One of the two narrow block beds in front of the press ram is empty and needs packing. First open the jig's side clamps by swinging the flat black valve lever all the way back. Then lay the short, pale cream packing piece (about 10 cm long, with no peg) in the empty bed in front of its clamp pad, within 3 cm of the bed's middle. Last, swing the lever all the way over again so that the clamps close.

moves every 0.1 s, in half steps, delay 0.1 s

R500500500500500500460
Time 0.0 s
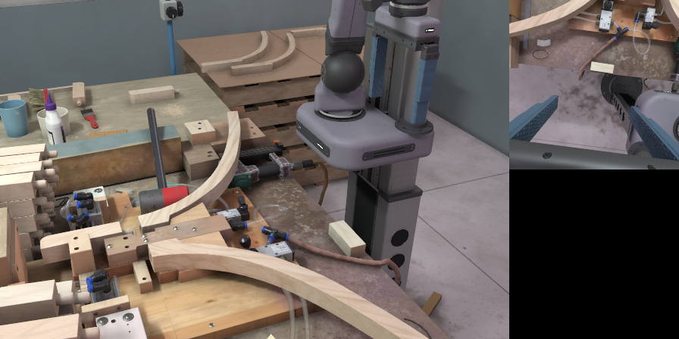C528 R570599495500600499463501593128e559536569

R490506502500498500460
R476518508502498501460
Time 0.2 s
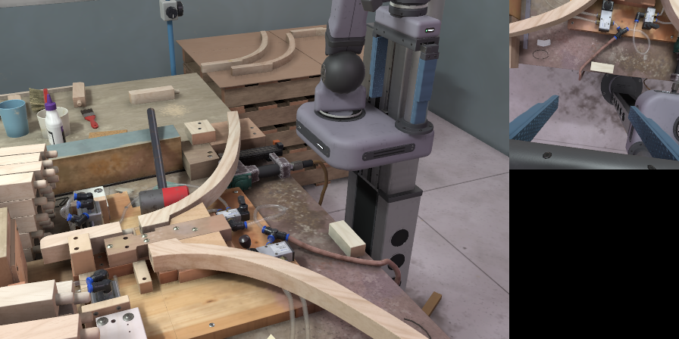C528 R570599495500600499462501593110e559536569

R455532516502488501460
R435544520500474500460
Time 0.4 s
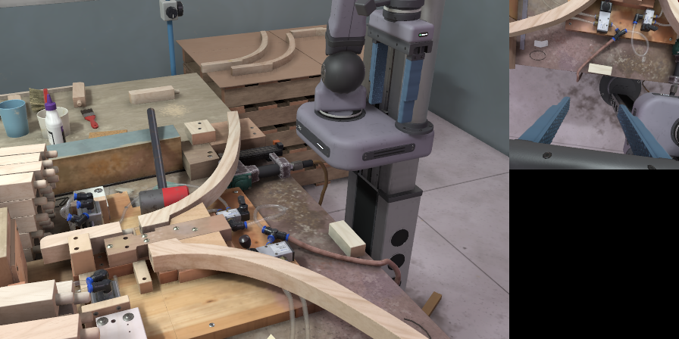C528 R566602496500600500461500592072e558536570

R422550524501462498475
R419554525500454500500
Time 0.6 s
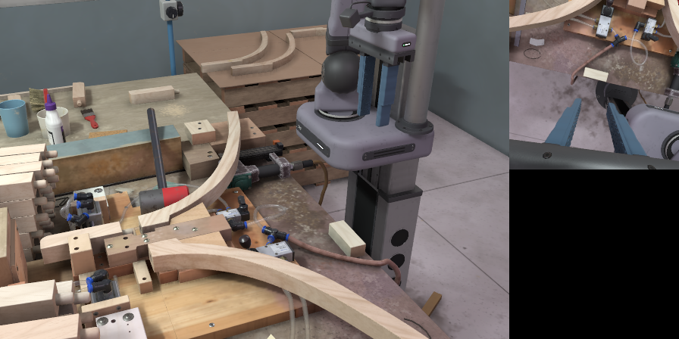C528 R558608498500600500450500587034e557536573

R419556525500448500500
R416556526500446500500
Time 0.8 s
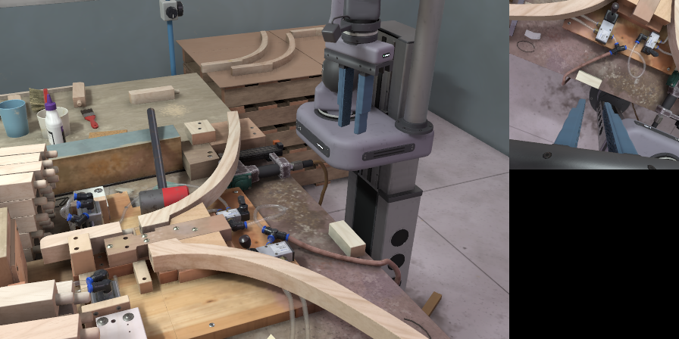C528 R549614501500600500435500576032e556536575

R416556526499446502500
R416558526499446502500
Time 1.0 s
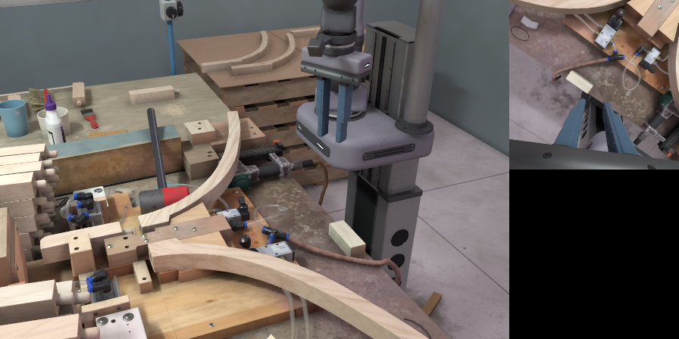C528 R543618503501600500424501565032e556536576

R416556526499446502500
R416556526499448502500
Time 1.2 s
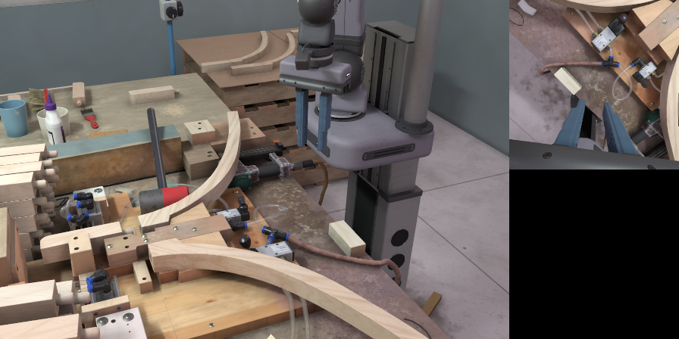C528 R531626507501600500410501544032e555536576

R416556526499448502500
R416558526501446503500
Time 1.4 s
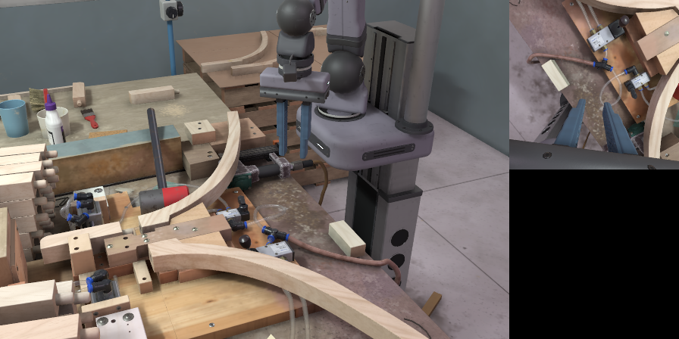C528 R522633510501600500403501525032e553536574

R419560525501446503500
R420564523499448502500
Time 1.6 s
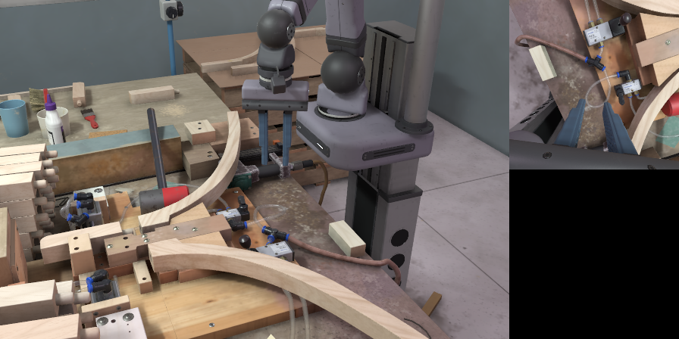C528 R515637512501600500401501510032e551536571

R428570521499456502500
R438576519499470502500
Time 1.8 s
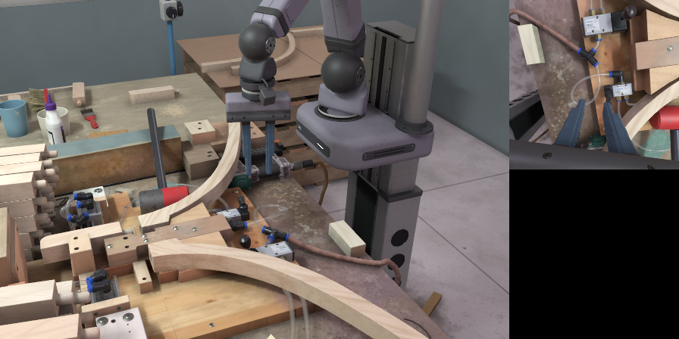C528 R506644514501600500400501491032e546537568

R456572512501482503500
R477564507
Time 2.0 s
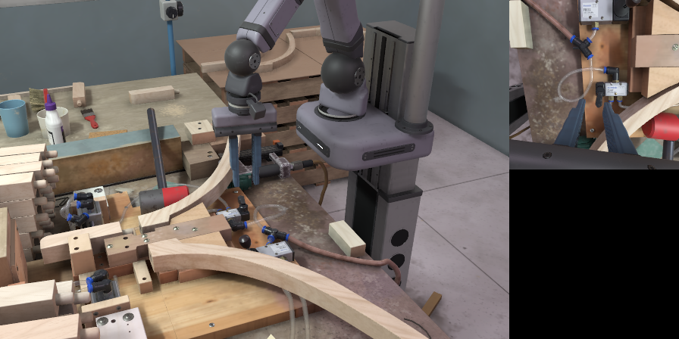C528 R498655517501600500403501477032e541539564

R491550500
R498536499
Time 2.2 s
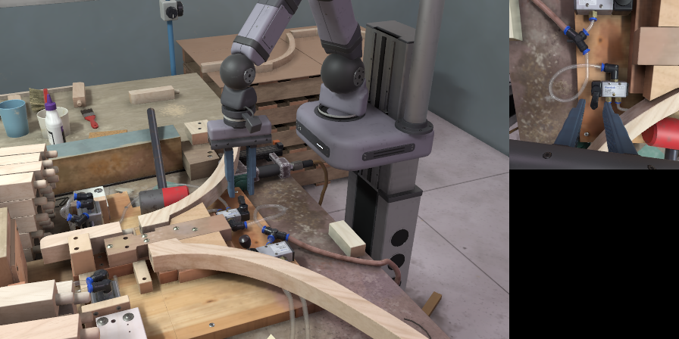C528 R496661517500600500403500475032e537541560

R500524500
R500516500
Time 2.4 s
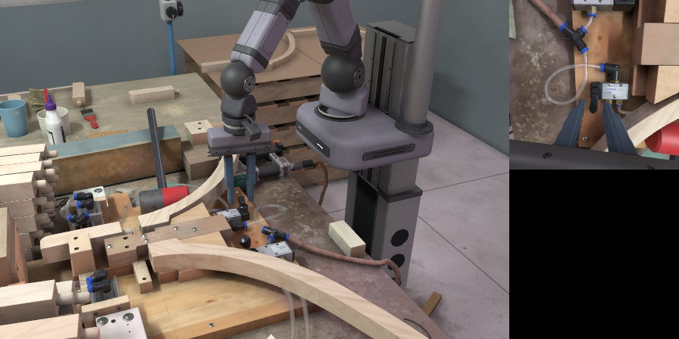C528 R496665517500600500403500475032e535542558

R501508498
hold
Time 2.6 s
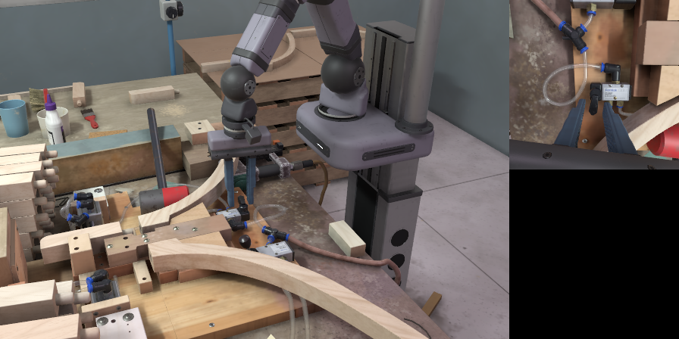C528 R496666517500600500403500476032e534543558

R500500500
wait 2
R501498503
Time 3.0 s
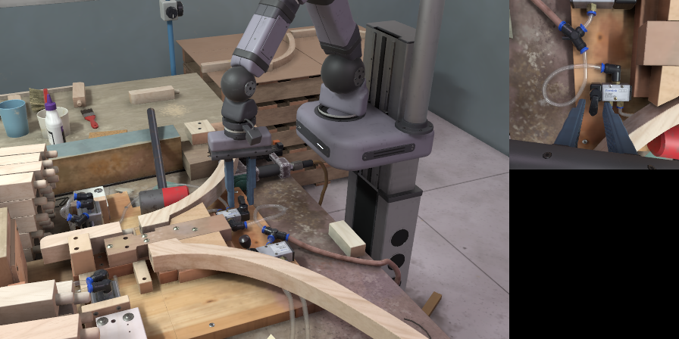C528 R496666517499600500403499475032e534543557

R500498504500500500475
R500500504
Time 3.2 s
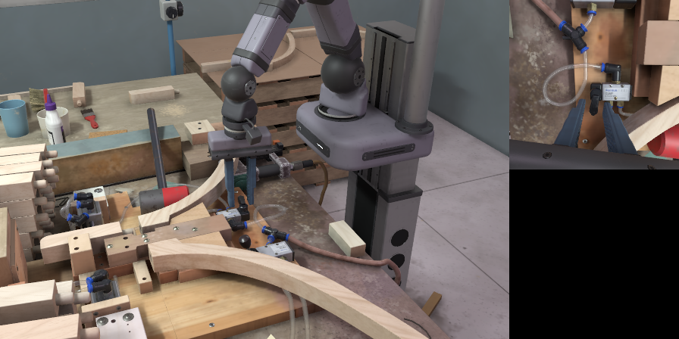C528 R496666518499600500403499475032e534543558

R501500503
R499500502
